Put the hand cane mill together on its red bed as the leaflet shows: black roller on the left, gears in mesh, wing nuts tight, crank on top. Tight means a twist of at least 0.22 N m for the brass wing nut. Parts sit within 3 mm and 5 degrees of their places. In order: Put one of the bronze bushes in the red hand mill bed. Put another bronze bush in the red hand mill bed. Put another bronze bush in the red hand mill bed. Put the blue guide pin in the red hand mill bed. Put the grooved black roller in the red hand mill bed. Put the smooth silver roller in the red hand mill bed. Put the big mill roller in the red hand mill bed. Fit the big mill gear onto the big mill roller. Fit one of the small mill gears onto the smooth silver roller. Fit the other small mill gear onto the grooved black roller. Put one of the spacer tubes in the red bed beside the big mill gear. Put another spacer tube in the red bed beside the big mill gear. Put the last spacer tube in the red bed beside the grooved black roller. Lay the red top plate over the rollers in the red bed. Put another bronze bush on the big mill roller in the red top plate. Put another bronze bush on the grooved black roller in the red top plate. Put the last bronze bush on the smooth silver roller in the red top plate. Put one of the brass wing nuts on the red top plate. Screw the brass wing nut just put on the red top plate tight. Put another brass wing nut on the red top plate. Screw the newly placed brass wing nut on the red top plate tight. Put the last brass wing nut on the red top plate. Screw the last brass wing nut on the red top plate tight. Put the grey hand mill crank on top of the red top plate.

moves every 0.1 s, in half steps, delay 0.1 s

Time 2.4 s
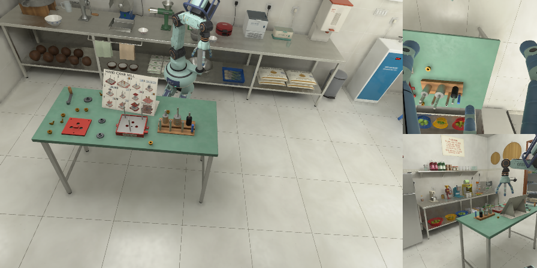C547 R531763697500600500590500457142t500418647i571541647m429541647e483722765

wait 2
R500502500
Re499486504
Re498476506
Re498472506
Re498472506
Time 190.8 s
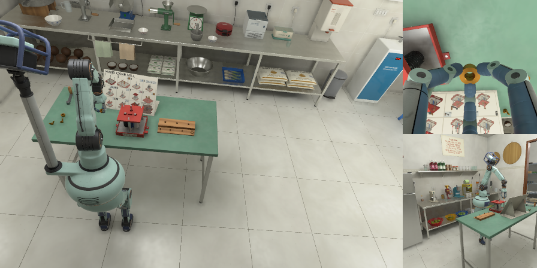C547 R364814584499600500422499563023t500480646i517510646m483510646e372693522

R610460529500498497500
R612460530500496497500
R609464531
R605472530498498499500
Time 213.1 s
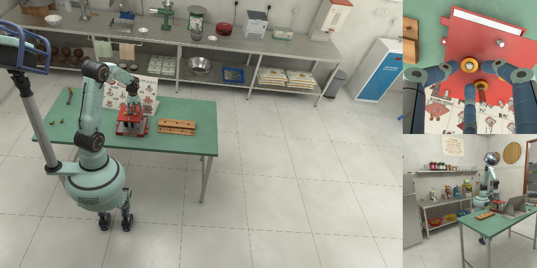C547 R417811585500600501404500527037t500474647i523513647m477513647e389695525

R448476466498480499500
R429502455499476502500
R418518449499474502500
R419526448500474500500
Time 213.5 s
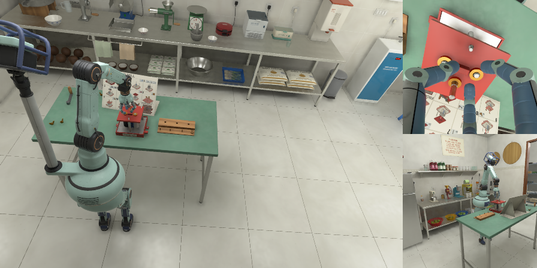C547 R405808577500600501401500511036t500474647i523513647m477513647e383690515

R426530453500476500500
R440528460499482502500
R459522472499488502500
R475514484499492502500
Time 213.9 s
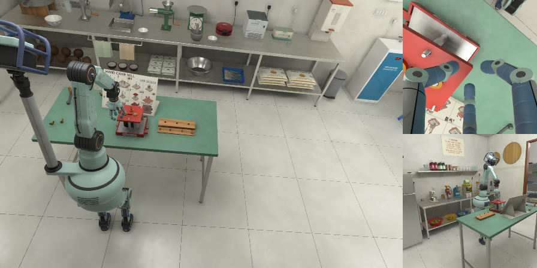C547 R390814567501600500400501495036t500474647i523513647m477513647e379688509

R490504493
R498500499
hold
hold
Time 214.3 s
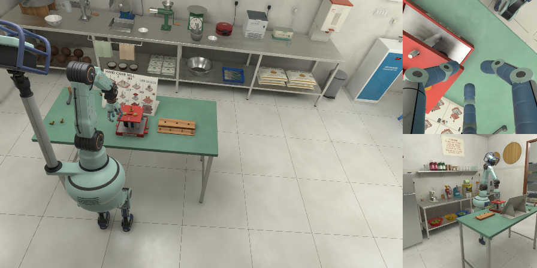C547 R388815566500600500400500492036t500474647i523513647m477513647e378688509

B501502500
B505506500
B510512500
B514519500
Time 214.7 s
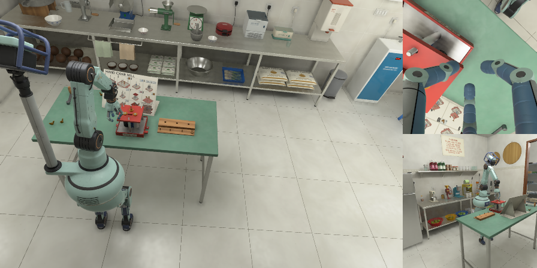C547 R386815567500600500400500493036t500474647i523513647m477513647e377688509

B518525500
B521529500
B524532500
B525534500
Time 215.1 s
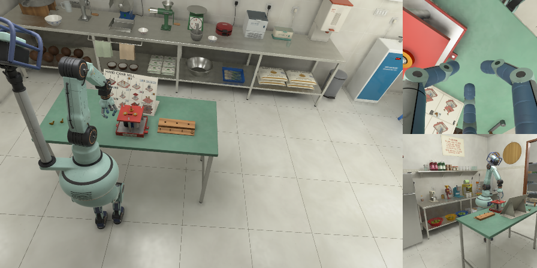C547 R374815575500600500400500493036t500474647i523513647m477513647e367688517

B525533500
B524532500
B521529501
B518525501
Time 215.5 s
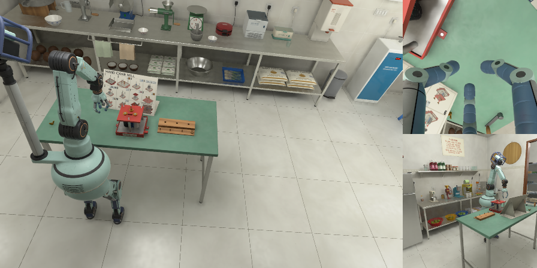C547 R359815586500600500400500492036t500474647i523513647m477513647e352688527

B515520500
B511514500
B506508500
hold
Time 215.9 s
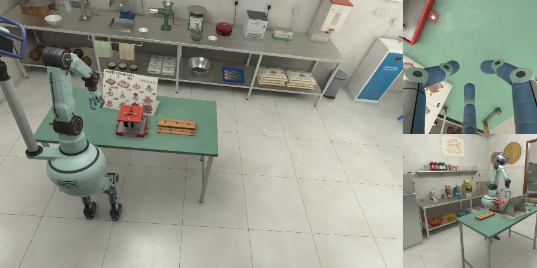C547 R351815592500600500400500492036t500474647i523513647m477513647e342688534

hold
hold
hold
hold
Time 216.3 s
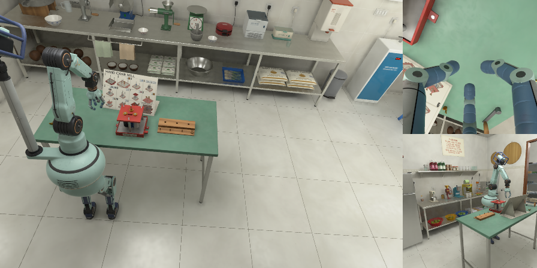C547 R351815591500600500400500492036t500474647i523513647m477513647e342688534

R480508497500494500500
R458516493500488500500
R433524493500480500500
R412532492500472500500
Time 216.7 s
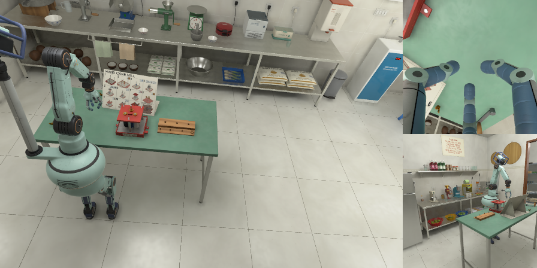C547 R345817591500600500401500486036t500474647i523513647m477513647e341688535

R401536489500470500500
R400536488499470502500
R398538487500468503500
R397538488500468503500
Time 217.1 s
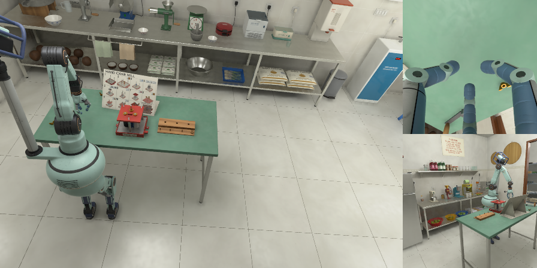C547 R323825589501600500407501464036t500474647i523513647m477513647e336690541

R397538488500470503500
R398538490499470502500
R397538488499468502500
R397538488500468503500
